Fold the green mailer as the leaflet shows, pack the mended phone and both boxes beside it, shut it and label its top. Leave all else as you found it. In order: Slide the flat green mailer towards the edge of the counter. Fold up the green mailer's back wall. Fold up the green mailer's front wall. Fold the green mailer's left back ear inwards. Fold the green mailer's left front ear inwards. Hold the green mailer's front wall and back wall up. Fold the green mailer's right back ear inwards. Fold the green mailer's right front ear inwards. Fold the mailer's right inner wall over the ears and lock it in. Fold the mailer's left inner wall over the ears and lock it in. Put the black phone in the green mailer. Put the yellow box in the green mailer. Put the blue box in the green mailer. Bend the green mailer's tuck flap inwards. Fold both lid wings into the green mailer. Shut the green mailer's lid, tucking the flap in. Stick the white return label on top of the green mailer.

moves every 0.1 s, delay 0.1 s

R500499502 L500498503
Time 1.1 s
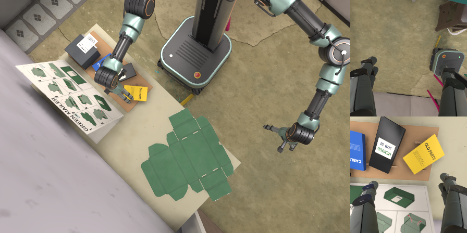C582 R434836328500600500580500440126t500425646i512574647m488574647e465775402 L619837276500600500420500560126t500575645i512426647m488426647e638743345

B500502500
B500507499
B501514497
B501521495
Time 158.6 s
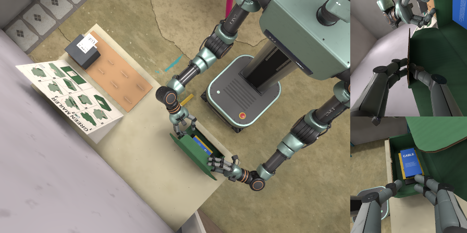C582 R517846283543570444418504442025t500478645i512521646m488519646e547805373 L539826247410474535462585463000t500508645i512493647m488494646e635804281

Rm500514504
Lt500484491i500520489m500512494
Rm500514504 L499500500506500493500t500492497i500509496m500506498
L499496500513500485500t500501500i500499500m500499500
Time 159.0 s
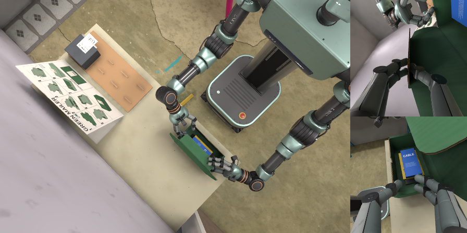C582 R517846283544570444418504442025t500478645i512521646m488519646e547805373 L539826247410474535460583462000t500508645i512493647m488494646e634803280

Rm500515504 L500493501520500479500t500502500i500498500m500498500
L499491501524500476500t500503500i500498500m500497500
Rm500516504 L498490499526500474500t500504500i500498500m500497500
L497490497526500473500t500509500i500491499m500491500
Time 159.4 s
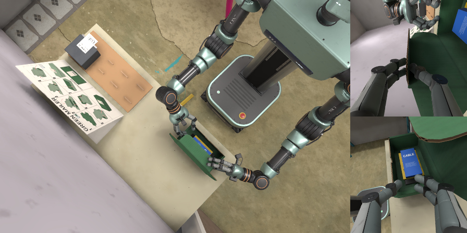C582 R517845283544570444418504442025t500478645i512521646m488520646e547805373 L539824247406489531484598485003t500510645i512489648m488491646e643808287

Rm500516504 L497490495525499474500t500510500i500487498m500488500
L497488494525499474500t500508500i500488497m500491500
R500506502m500517504 L500487493522500478500i500495499
R500499502502500499500 L508487490517501483500t500502500i500500501
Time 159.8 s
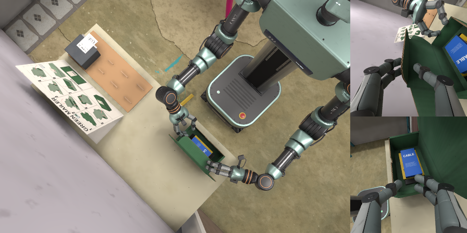C582 R517845283544570444418504442025t500478645i512521646m488520646e547805373 L538820245406514531521595521023t500520645i512478646m488481646e646808286

R500491502 L516488488513500487500i500502501m500499500
R500482501m500514502 L520487487511500489500
R499475501501500500500m500499499 L519490489510499488500
R496472502502498502500m500489497 L514493490510495485500i500501500
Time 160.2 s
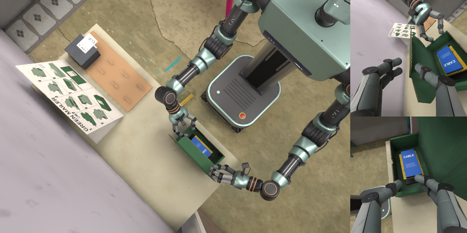C582 R516842283544571445418506442033t500478645i512521646m488535650e547805372 L543816240410527535540582540026t500522645i512478647m488479647e648805279

R490474503503497505500m500487497 L507498491511491481500
R484475504504496507500 L501501491512489477500
R480475504506495508500m500495499 L499502490512488475500
R479476503507494508500 L498502489511488474500
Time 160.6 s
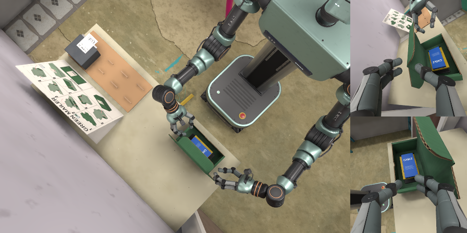C582 R512831284541576450420503440027t500478645i512521646m488523647e543803369 L547815235416545532554561557026t500522645i512479647m488479647e648803275

R479477501507494508500 L498502488511489473500
R480480500506495508500 L498503489509490474500
R480485497506495507500 L497503489506493474500
R479491491506496505500 L496504489503499473500
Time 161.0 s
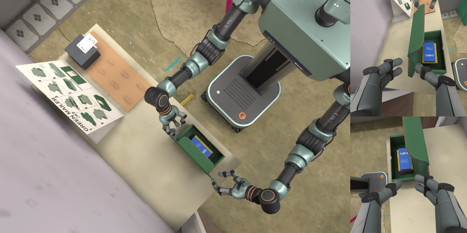C582 R503823284535585460425500434026t500478645i512521646m488521647e536796362 L546817230433568529561529574026t500522645i512479647m488479647e637798271

R478494485506497503500 L495503489501504473500
R479497483506498503500 L494504491499506475500
R484498487505498502500 L496503494499506480500
R493498494 L499501498499503490500
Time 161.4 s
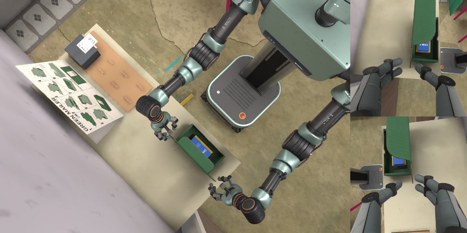C582 R493820278532590471429503430026t500478645i512521646m488521647e528782352 L545820225467589532570500572026t500522645i512479647m488479647e615782265

L502498500499501497500
L503498502
hold
hold
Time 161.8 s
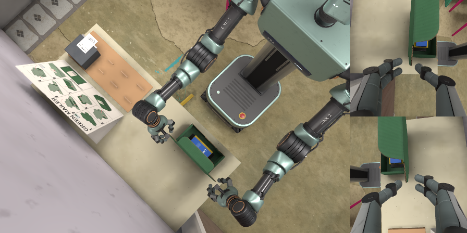C582 R492820277532590472429503430026t500478645i512521646m488521647e527781351 L545820224472590532571497570026t500522645i512479647m488479647e613781264

hold
L499500501
R501500501 L499500502
hold
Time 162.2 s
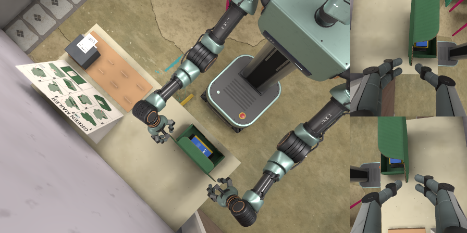C582 R492820277532590472429503430026t500478645i512521646m488521647e527781351 L544820224472590532571497570026t500522645i512479647m488479647e613780264

hold
hold
R504503502498500503500 L502504504498500502500
R508508502496500505500 L502509508496500504500
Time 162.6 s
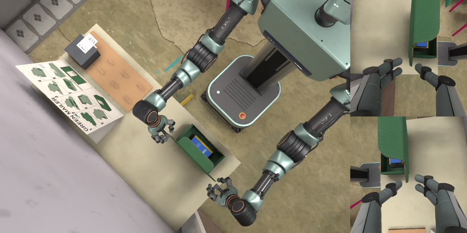C582 R492820277532590472429503430026t500478645i512521646m488521647e527781351 L544820224472590532571497570026t500522645i512479647m488479647e613780264

R510514500 L500514510496500504500
R509517496 L496516509
R507518495 L494518507500500500500
R505517495 L494517506
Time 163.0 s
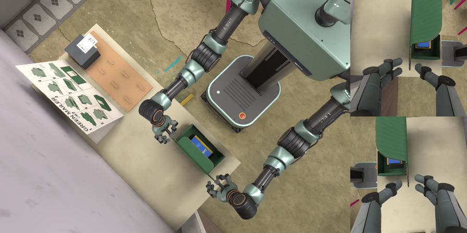C582 R495825276528591469429498430026t500478645i512521646m488521647e532786353 L544826227468591528571503570026t500522645i512479647m488479647e616786269

R503509497 L497509504
R502502500
hold
L501498501
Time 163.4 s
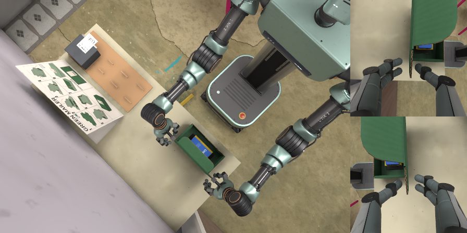C582 R496830275528591469429498430026t500478645i512521646m488521647e533787352 L542831228469591529571502570026t500522645i512479647m488479647e615787270

hold
hold
hold
hold
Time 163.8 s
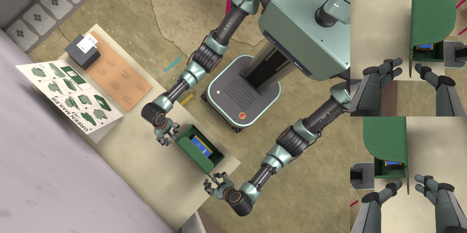C582 R496830275528591469429498430026t500478645i512521646m488521647e533786352 L542830228469591529571502570026t500522645i512479647m488479647e615787270

L502498502
R502498502 L502497502
hold
R501498501
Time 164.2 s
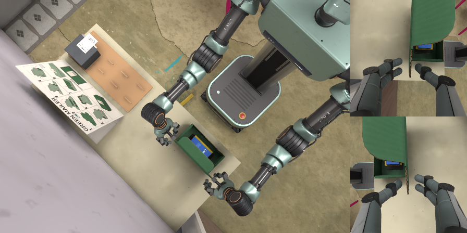C582 R497830275528591469429498430026t500478645i512521646m488521647e533787352 L542830229469591529571502570026t500522645i512479647m488479647e615787270

hold
hold
Rt500505500i500495500m500495500 Lt500495500i500505500m500505500
hold
Rt500505500m500495500 Lt500495500i500505500m500505500
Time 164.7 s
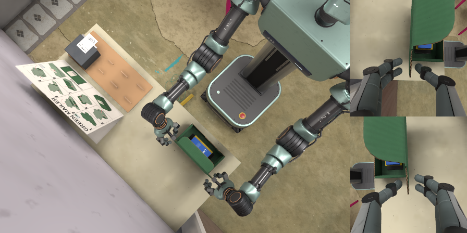C582 R497830275528591469429498430024t500479645i512520646m488520647e533787352 L542830228469591529571502570024t500521645i512480647m488480647e615787270

Rt500505500i500495500m500495500 Lt500495500i500505500m500505500
Rt500505500i500495500m500495500 Lt500495500i500505500m500505500
Rt500505500m500495500 Lt500495500i500505500m500505500
Rt500505500i500495500m500494500 Lt500495500i500505500m500505500
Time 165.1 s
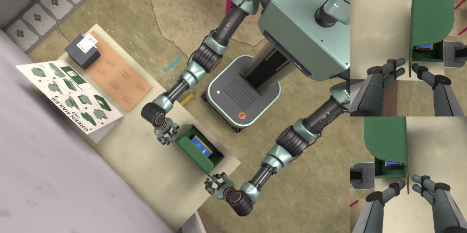C582 R497830275528591469429498430010t500486645i512513647m488513647e533787352 L542830228469591529571502570010t500514645i512487647m488487647e615787270

Rt500505500i500495500m500494500 Lt500495500i500505500m500505500
Rt500505500i500495500m500494500 Lt500495500i500506500m500505500
Rt500505500i500495500m500494500 Lt500500499i500506500m500505500
Rt500502499i500498499m500498499 Lt500498499i500502499m500502499
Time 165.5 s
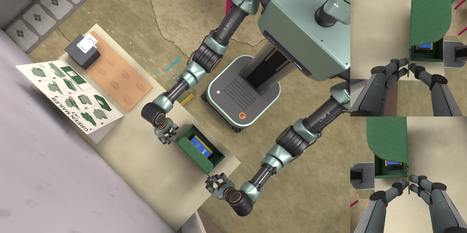C582 R497830275528591469429498430001t500491646i512509647m488508647e533787352 L542830229469591529571502570001t500509646i512491647m488491647e615787270

Rt500507497i500495498m500494497 Lt500492496i500505497m500505497
Rt500511494i500492496m500491495 Lt500487494i500507496m500507496
Rt500513493i500491496m500490495 Lt500486494i500508496m500508496
Rt500513493i500490495m500489495 Li500509496
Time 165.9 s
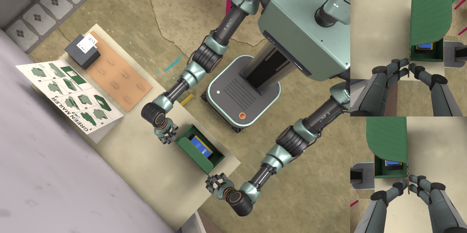C582 R496830275528591469429498430000t500492646i512508647m488507647e533787352 L542830229469591529571502570000t500509645i512493647m488493646e615787270

Rt500513494i500490496
R502499502500505500500 L502498503500495500500
R504499504500514499500 L504498505501486500500t500489494m500509496
R507499506500523498500 L506499508502477499500
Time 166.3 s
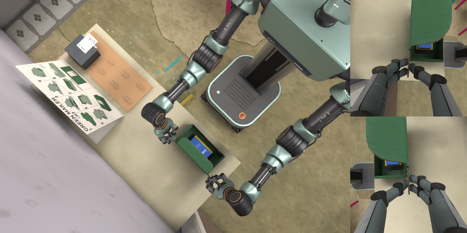C582 R497830275527591468427498431000t500492645i512507646m488507647e534787353 L542830229468591528569502572000t500508645i512493646m488492646e615788270

R510499508501529497500 L506499510503472499500
R511499507501531494500 L505499511506469499500
R511499505501531491500 L504499512509469499500
R510500502501529490500 L502499511510471499500
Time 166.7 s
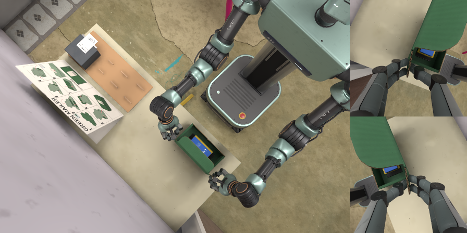C582 R499830277518590461407502463000t500492645i512506646m488508647e542795357 L544830231461590519538498592000t500508645i512494646m488491646e621796277

R509500500501525490500 L500499510510475499500
R508500500500518492500 L500499509508482499500
R505500500499509495500 L499499506505491500500
hold
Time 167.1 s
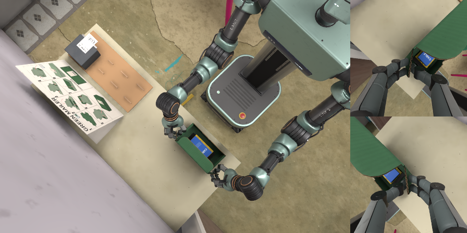C582 R502830278514589456401515498000t500492645i512507646m488508647e547799360 L545830235456589515503485599000t500508645i512493646m488492646e624800281

hold
R506499500497507494500t500510495i500494497m500491496 L499499505501491502500t500490496i500508497m500509497
R510498500494515488500t500503499i500498499m500497499 L499500509503481503500t500492497i500506498m500507498
R513498501491521483500t500499500i500501500m500501500 L499500513504473504500t500493497i500505498m500506498
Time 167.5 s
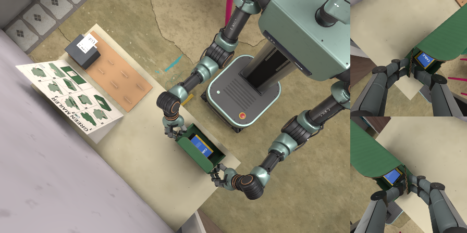C582 R503830278515587454402519504000t500492645i512507646m488507646e547800361 L545830235455588513496483598000t500508645i512493646m488492646e625801282

R513497501490523482500t500498500i500501500m500503501 L498501514504471505500t500494498i500504498m500505499
R513497500488523483500t500497499i500501499m500504500 L498502513505473506500t500495498m500504499
R512498498486520486500t500496500i500502499m500503500 L498502510505477507500i500504498
R512498498485517489500t500489500i500509499m500510499 L498502508504480508500m500503499
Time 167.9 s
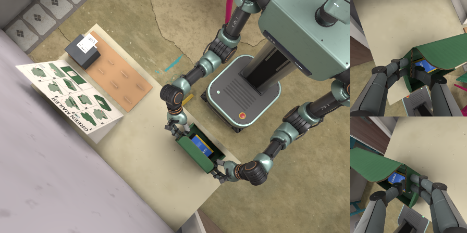C582 R508829278517576438415543530005t500489646i512512648m488512648e552805369 L544830240446584499460476588000t500509646i512492647m488492646e629807293

R512499499484514493500t500490500i500510498m500511498 L499503509502484509500
R514504504482507502500i500508498m500509498 L504508510495491513500t500495498
R515511510479501512500i500505499m500506499 L509513513487497518500i500504499m500502500
R517516514478498518500i500500501m500503500 L513517515482501521500
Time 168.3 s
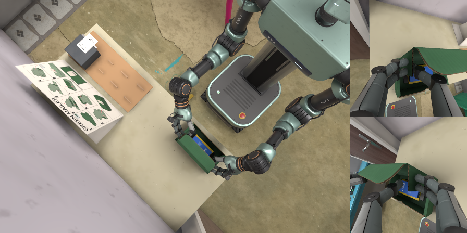C582 R512829277509559420426558534026t500479645i512522646m488523646e563811379 L544831242436576486445468577000t500509646i512492646m488493645e635811304

R516518514478497519500i500498501m500501500 L513520514480502521500i500503499m500501501
R511519511481498518500m500498501 L510521510480501518500
R507520509484499517500i500495500m500496501 L507521508481499515500
R505518506487500515500m500496501 L505519505484499512500m500500501
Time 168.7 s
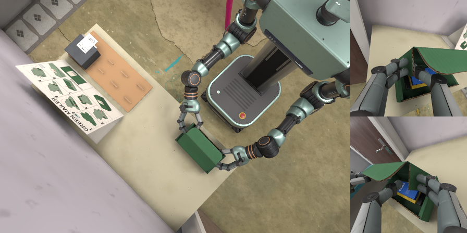C582 R518835283500533406412544516029t500478645i512524647m488526646e575813393 L549837248418549470454476585000t500510646i512492646m488493646e652814321

R505518504489500514500i500496500m500496500 L504519504485499510500
R504515502491500512500i500497500m500497500 L503516502486499508500
R504512502492500510500m500497500 L502515502488499506500
R503510502493500509500i500497499 L501512501490499505500
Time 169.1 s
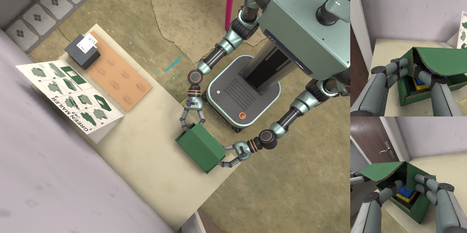C582 R520842285495516401404528510026t500478645i512521647m488522647e578814397 L551842249413527460455487589000t500510646i512492646m488492646e658813328

L501509501494499503500
hold
hold
hold
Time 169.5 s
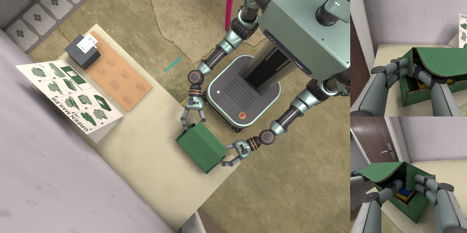C582 R521844286493510401403521509025t500478645i512520647m488521647e577814398 L552844250412519456454493589000t500509646i512492646m488492647e658813329

R507499517 Lm500502499
R513499533500499502500i500499499
R513497535503495508500i500501500m500498499
R509491524506491515500m500500499
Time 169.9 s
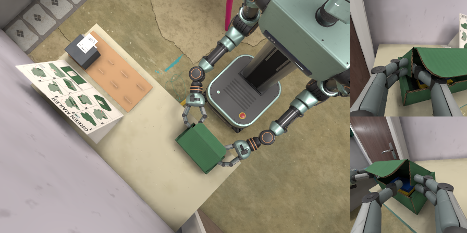C582 R524845294494510401402519508024t500478645i512519646m488520647e581813407 L552845249412519456454493589000t500509646i512492646m488492647e658813329

R505488516509487522500m500501500
R504488512511485526500
R503487510512483528500
R504485507511482529500
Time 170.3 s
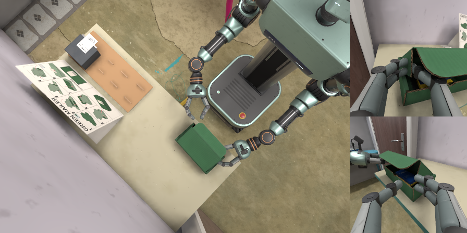C582 R526841300506522403401491492025t500478645i512520646m488520646e578813412 L552845250412519456454493589000t500509646i512492646m488491647e658813329

R505480501507480532500
R509476494503478535500
R512474489499475537500
R515474487497472538500
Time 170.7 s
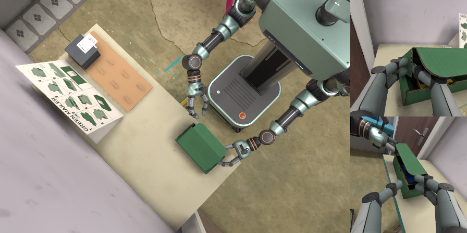C582 R529834301518538409421451463025t500478645i512520646m488521647e574813411 L552845250412519456454493589000t500509646i512491646m488491647e658813329

R516476487496471537500
R515480487494472536500
R512489485491471535500
R508498483488470533500
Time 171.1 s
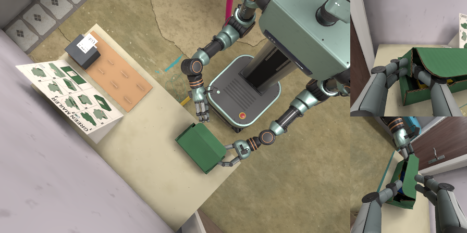C582 R536824295532547418485417447025t500478645i512520646m488521647e573814395 L552845250412519456454493589000t500509646i512492646m488491647e658813329

R505502482486469532500
R504503481486468532500
R503503483488472527500
R503502486490477522500
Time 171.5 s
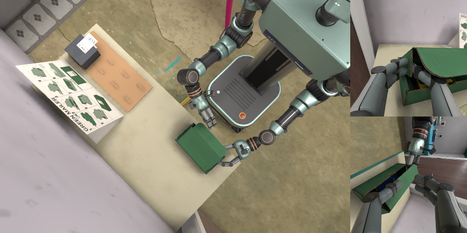C582 R538825288544549425538414466025t500478645i512520646m488521647e569813386 L552845250412519456454493589000t500509646i512492646m488491647e658813329

R502501492494486513500
hold
hold
hold
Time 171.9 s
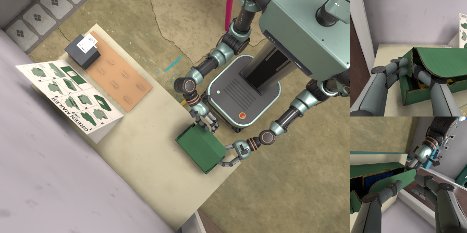C582 R539826284550552430561422485025t500478645i512520646m488521647e566811379 L552845249412519456454493589000t500509646i512492646m488491647e658813329

hold
hold
hold
R500500501
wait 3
R498504503498501499500
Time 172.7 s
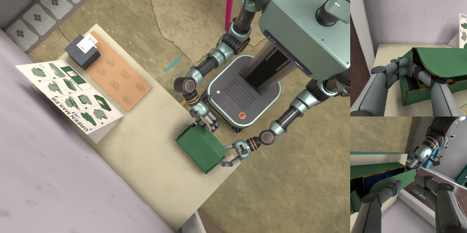C582 R539826284550552430560422485025t500478645i512520646m488521647e566811379 L552845249412519456454493589000t500509646i512492646m488491647e658813329

R497508504497502498500
R497511504
R497509501
R499506500
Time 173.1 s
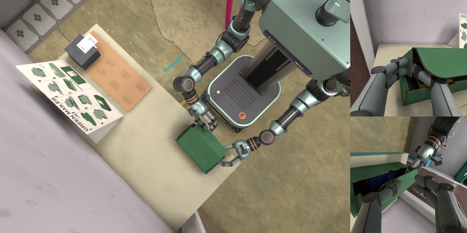C582 R538830285549549428559420486025t500479645i512520646m488521647e565812382 L552845250412519456454493589000t500509646i512492646m488491647e658813329

Rt500499500
R500500500
hold
Li500502500m500503499
R500499500499500500500
Lt500497499i500501500m500502500
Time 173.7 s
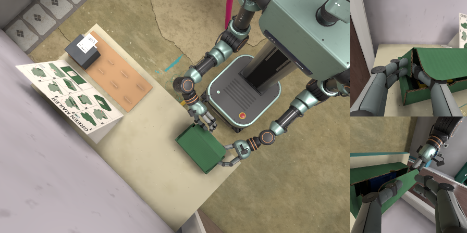C582 R538830285549549428559420486025t500478645i512520646m488521647e565812382 L552845250412519456455493589000t500509646i512491647m488491647e658813329

R500500501 Lt500501500i500501500m500501500
Lt500502500i500499500m500499500
R500500501 Lt500503500i500497500m500497500
Rt500498501 Lt500504500i500496500m500495500
Lt500508500i500491500m500491500
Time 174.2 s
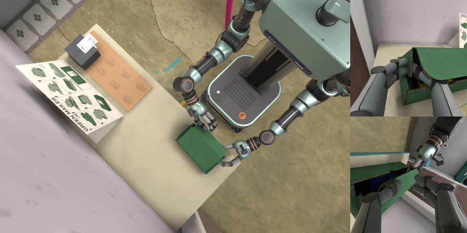C582 R538830285549549428559420486025t500478645i512520646m488521647e565812382 L552845250412520457455493589004t500511646i512490647m488490647e658813329

Lt500515500i500482499m500482499
Lt500518500i500482500m500481500
Rt500499500 Li500487500m500487500
Li500494500m500495500
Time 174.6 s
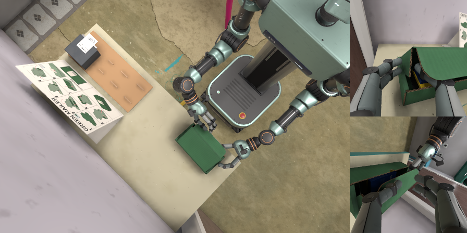C582 R538830285549549428559420486026t500477646i512520646m488521647e565812382 L552845250412520457455493589033t500525646i512475646m488475647e658813329

hold
hold
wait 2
Rt500500499 L502500501
L505502501
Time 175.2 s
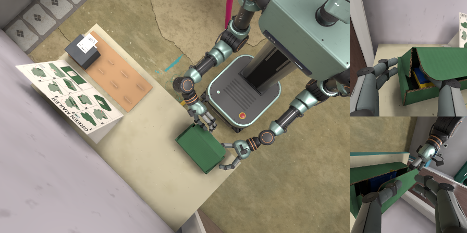C582 R538830285549549428559420486026t500477646i512520646m488521647e565812382 L552845250412520457455493589046t500532646i512469647m488470647e658813329

L510503503
Rt500499500 L516503508
Rt500499501 L520502511
L522502512
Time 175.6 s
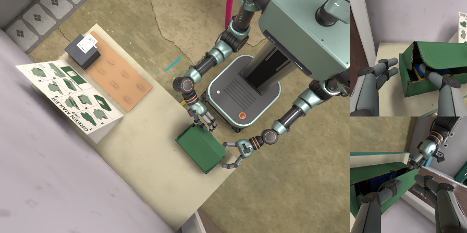C582 R538830285549549428559420486025t500478645i512520646m488521647e565812383 L558847252412520457455493589046t500532646i512469647m488470647e663812331

L520499505498504498500
L517495493496512496500
L515491482494520494500
L515488476493525492500
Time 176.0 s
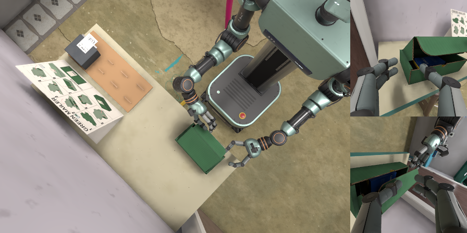C582 R538830285549549428559420486025t500478646i512520646m488521647e565812382 L565845251407523470469500595046t500532646i512469647m488470647e674811322

L513488475494527490500
L510489477496526490500
L496492479504521490500
L477495478516514486500
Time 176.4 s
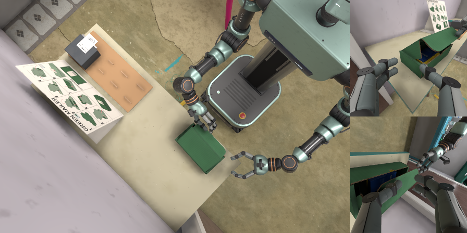C582 R538830285549549428559420486025t500478646i512520646m488521647e565812383 L569842242406533499501507600046t500532646i512469647m488470647e680808301

L463497478523509483500
L460499481524506483500
L462499484523506483500
L466498487520505485500
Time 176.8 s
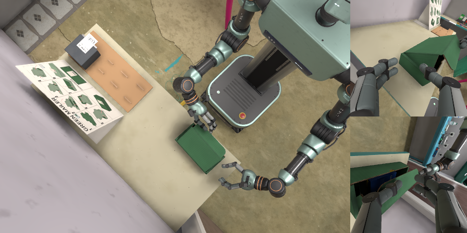C582 R538830285549549428559420486025t500478646i512520646m488521647e565812382 L554842234416549525513473596046t500532646i512469647m488470647e657807283

L471497491515504488500
L474498495512503491500
L477499496510502492500
L477499499509502492500
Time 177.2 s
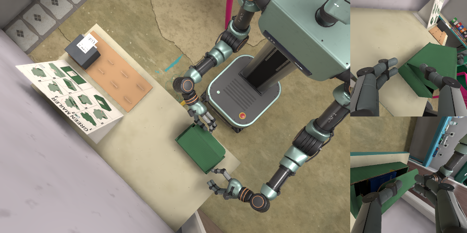C582 R538830285549549428559420486025t500478646i512520646m488521647e565812383 L543842230426554541512451586046t500532646i512469647m488470647e634797270

L474499512506502495500
L471500526501501499500
Rt500499500 L468501536
L468500538498501501500
